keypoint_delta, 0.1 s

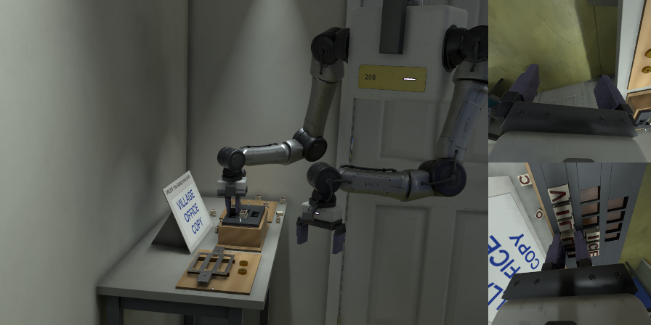R -19 515 1801, 7 99 8, 99 -6 -14, 19. L 212 474 1353, 0 100 0, -79 0 62, 94. Base. Camera 612, 1 19 98, 100 -3 0

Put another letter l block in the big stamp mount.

R507503507506500485469504490 L500500500 B500500500
